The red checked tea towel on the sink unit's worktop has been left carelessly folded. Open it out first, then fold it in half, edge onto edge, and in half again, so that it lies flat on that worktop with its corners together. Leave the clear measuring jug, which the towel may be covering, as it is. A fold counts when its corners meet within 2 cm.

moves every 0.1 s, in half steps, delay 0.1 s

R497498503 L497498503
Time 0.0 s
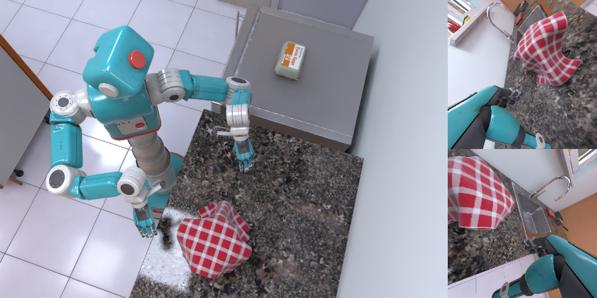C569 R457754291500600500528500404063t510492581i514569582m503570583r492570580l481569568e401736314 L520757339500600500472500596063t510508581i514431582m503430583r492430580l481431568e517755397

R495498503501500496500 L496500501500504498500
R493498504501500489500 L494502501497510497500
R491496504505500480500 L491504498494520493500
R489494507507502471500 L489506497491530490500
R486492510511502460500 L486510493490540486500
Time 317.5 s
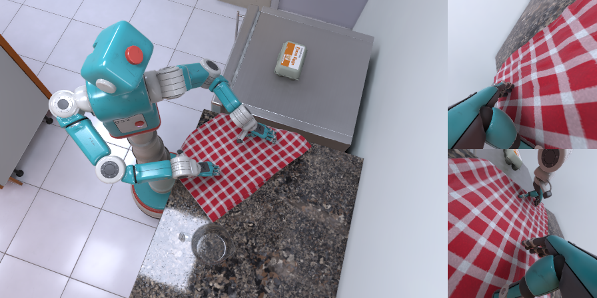C569 R493795340500600499594500534063t510492581i514569582m502570583r492570580l482569567e425752328 L542804374500600500402500522063t510525569i513413570m503412571r492412568l480417554e492768422

R497498503
Lm500502501
Lm500502502
R496500501
R496510501
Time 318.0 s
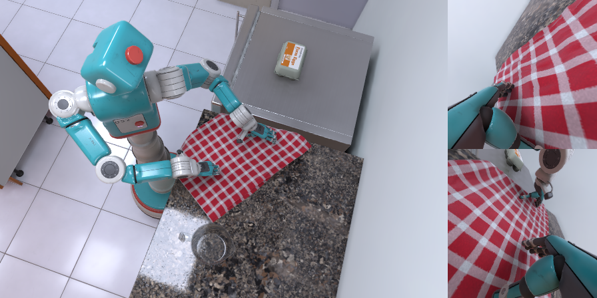C569 R493795340500600499594500534063t510492581i514569582m502570583r492570580l482569567e425752328 L542804374500600500402500522063t510525569i513413570m503412571r492412568l480417554e492768422

R496522501
R496528501e502524514
R496526501e500526515
R496516501501498498500e501516510
hold
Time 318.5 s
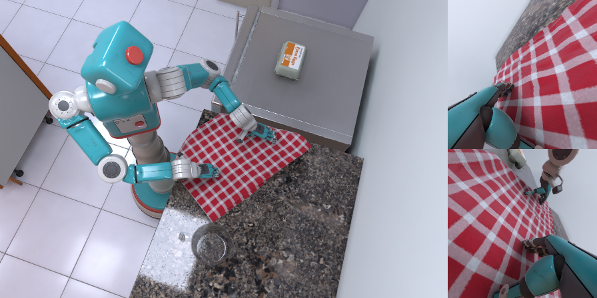C569 R493801340501600499594500534063t510492581i514569582m502570583r492570580l482569567e424756330 L542804374500600500402500522063t510525569i513413570m503412571r492412568l480417554e492768422

R497500503500500500500 Lm500503501
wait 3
R496500501
Rm501500500 Lm500502501
R496502501 L497502503
hold
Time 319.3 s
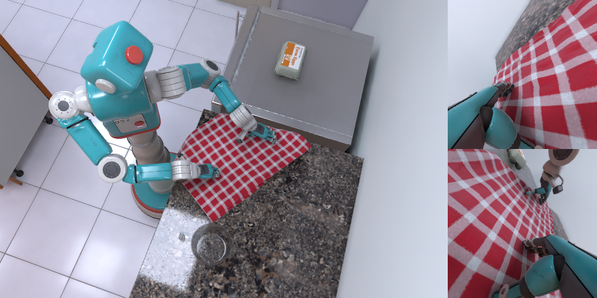C569 R493801340501600499594499534063t510492581i514569582m503570582r492570580l482569567e424756331 L542804374500600500402500522063t510525569i513413570m503412570r492412568l480417554e492768422

L498502501
L498502501
Rm500499501 Lm500502502
hold
Ri501501500 Lt501500501
hold
R499504502i500501500 Lm500502503
hold
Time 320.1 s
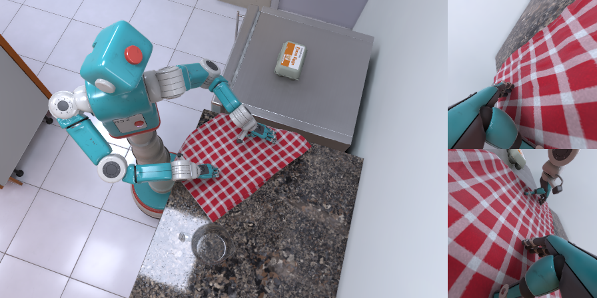C569 R493801340501600499594499534063t510492581i514570582m502570582r492570580l482569567e425756331 L542804374500600500402500522063t510525570i513413570m502412570r492412568l480417554e492768422

hold
R496504501 Lm500503502
hold
Rm501500501
R494504502501504502500t501501500 L499502496500504500500
R490502503501510504500t501502500 L502502487500510500500
R485502506500516506500m501499501 L505502474501518502500m501503502
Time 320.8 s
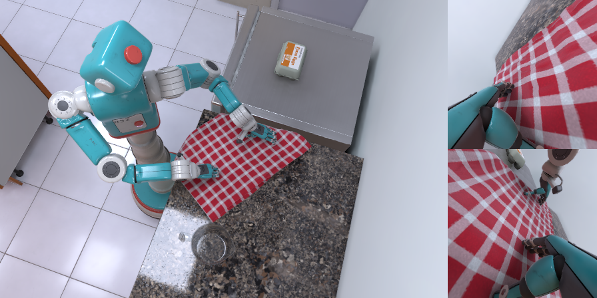C569 R493801340501600500595499531063t510493581i514570582m503572583r492570580l482569567e424757330 L542804373501600500403501525063t510525570i513413570m501412571r492412568l480417554e493768421

R479504508500522506500t501502500 L507502460501526502500
R476504511501528504500t500499500m501495501 L505502453501530502500m503503502
R474502512501530504500m501493502 L503502451500532500500t501500500
R474502512499530504500m501492502 L500502450498532501500
R475504513499530502500i500499500m500491502 L498502451499532502500
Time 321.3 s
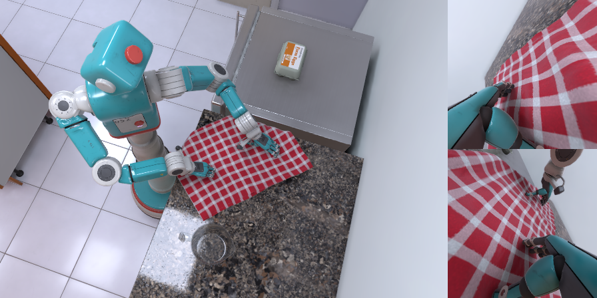C569 R488801343498600500600502509063t510493581i514570582m503575582r492570580l482569567e419758328 L544804361500600500412500548063t510525570i513413570m502412571r492412568l480417554e500766416

R477504515501530502500m500490502 L495502452501532502500m502503502
R477504515501532502500i500499500m500489502 L490502451500534500500
R478504517501532502500i501500500m500489502 L488502451500534500500
R480504516501530502500m500489502 L486502452501532502500m502503502
R482504516501528504500 L486502458501528502500
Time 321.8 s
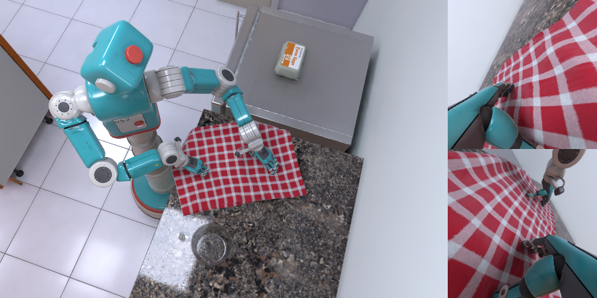C569 R483801346499600501598501482063t510493581i514568583m503571582r492570580l482569567e416763330 L542804348500600500430500571063t510525570i513413570m503412570r492412568l480417554e506764410

R484504515501522504500m500490502 L486502466500524500500
R488504510501514502500i500502499m500490502 L490502478500516500500
R491504505501508502500 L493502490
R495504504i500503499
Rm500491501
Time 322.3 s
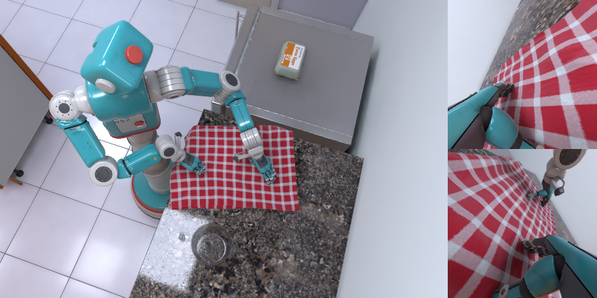C569 R482800348499600501596501471063t510493581i514567583m503570583r492570580l482569567e415765331 L541804343500600499438500579063t510525570i513413570m503413571r492412568l480417554e508763406

Ri500504498
Ri500501499
Lm501502502
Rm500493502
Ri500501500
Ri500502499m500494502 Lt500499500
Lm501501502
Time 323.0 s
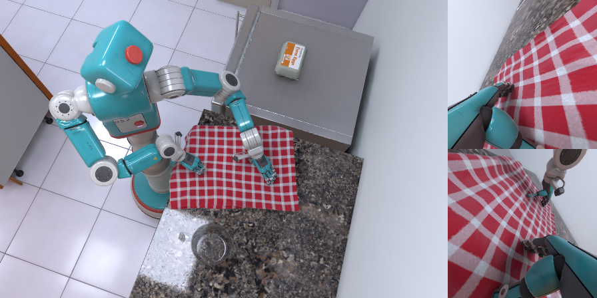C569 R482800348499600501596501471063t510493581i514568583m503568583r492570580l482569567e416765331 L541804343500600499438501579063t510525569i513413570m503412571r492412568l480417554e508763406

hold
R494506502m500495501 L496502499502504499500t500500501
R491504507501504504500i500502499 L491504492502510499500
R489504512501510504500 L484504482502516501500
R488504516501518504500 L477502471502524501500
R485504519501522502500 L473502464502530499500m501504502
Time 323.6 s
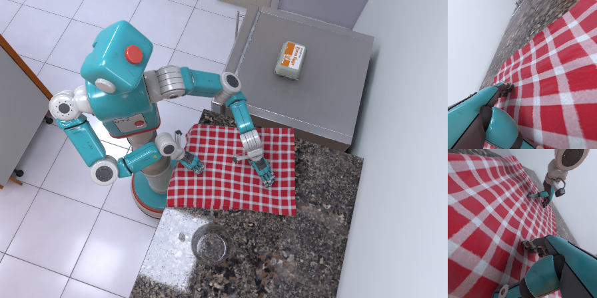C569 R481800350498600501593502464063t510493581i514567583m502570583r492570580l482569567e416766332 L539804339500600500447500585063t509525570i513413570m503411570r492412568l480417554e510763404

R484504523501522502500m501494501 L468502461502534499500m501504503
R484504525501522502500 L466502462501534502500t501500500
R487504527501524504500i500503499 L463504465501534502500
R487504527501524504500m501495502 L462502467500534500500t501500500m502504503
R487502527501524502500i501503499 L460502470502534499500
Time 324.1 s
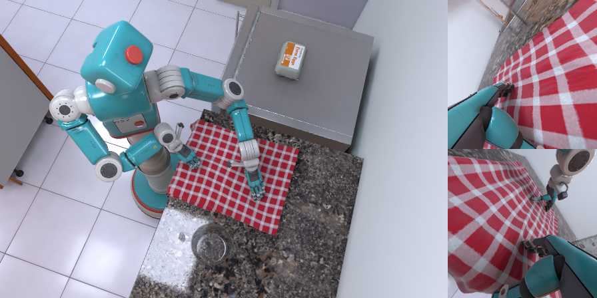C569 R478800356498600501584502446063t510493581i514569582m502570583r492570580l482569567e417770337 L531804329501600500474500597063t510525570i513413570m502411571r492412568l480417554e511763397

R489504526501522502500 L461504472502532501500
R491504521502518501500i501500500 L465504479502526501500m502504502
R494504516502512501500i500499500 L473502487501520502500
R494504510m501493501 L486502494
R495504505501502502500 L494502500502504499500
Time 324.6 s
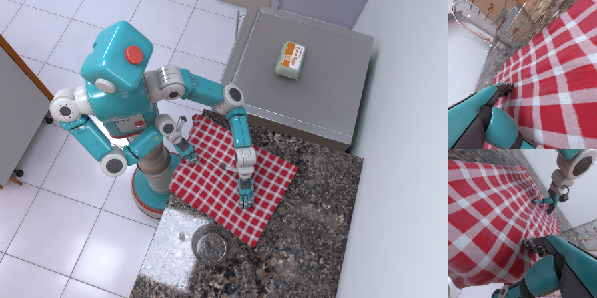C569 R477800360498600501576502435063t510493581i514568583m502571583r492570580l482569567e419772341 L524804324500600500494500600063t510525570i513413570m502413571r492412568l480417554e511764393

hold
Lm502503502
Ri500503499
Rm502494501
Ri499504498 Lt500499499
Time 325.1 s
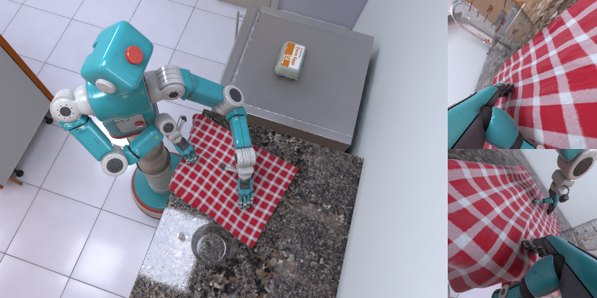C569 R477800360498600501576502435063t510493581i514568583m502570583r492570580l482569567e419772342 L524804324501600500494500600063t510525570i513413570m503413571r492412568l480417554e511763393

Ri500502499
hold
Lm502502502
hold
Ri500502499m500494500
R496498501 L496496501t500501499
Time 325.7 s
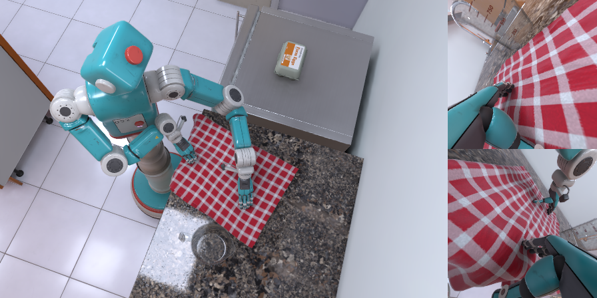C569 R477800360498600501576502435063t510493581i514568583m503569583r492570580l482569567e419772342 L524804324500600500494500600063t510524570i513413570m503412571r492412568l480417554e511763393

R498484499502500499500m500495500e499506504 L496484501
R501470489e501504504 L496470509500496500500
R506458476499498498500m500504500 L496458524498488501500t500501500m499499500
R514462454m499505500e504474472 L497462547500474500500m498498498
R520480430499496498500m499505500e497470461 L495476570500458500500
